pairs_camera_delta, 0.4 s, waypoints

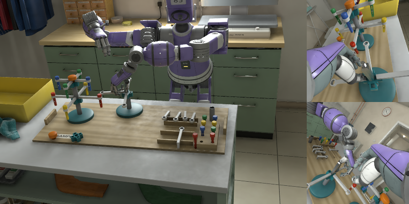R -238 -244 1797, 22 97 13, 32 6 -94, 22, tips 15 29 124, 24 66 126, 6 65 126, -10 40 66. L -156 -51 1767, 13 74 66, 95 -28 14, 20, tips 15 -29 124, 23 -64 125, 7 -64 125, -10 -40 66. Base. Camera 934, -9 -87 -48

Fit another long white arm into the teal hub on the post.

R: position x=-1 y=+1 z=+0 rotation rx=+0.0 ry=+0.0 rz=+0.0 grip=+1 thumb thumb_x=+0 thumb_y=+0 thumb_z=+0 index index_x=+0 index_y=+0 index_z=+0 middle middle_x=+0 middle_y=+0 middle_z=+0 ring ring_x=+0 ring_y=+0 ring_z=-1 | L: position x=+1 y=-4 z=-3 rotation rx=-0.1 ry=-0.1 rz=-0.2 grip=+1 thumb thumb_x=+0 thumb_y=+0 thumb_z=+0 index index_x=+0 index_y=+0 index_z=+0 middle middle_x=+0 middle_y=+0 middle_z=+0 ring ring_x=+0 ring_y=+0 ring_z=+0 | base forward=+0 left=+0 turn_left=+0.0
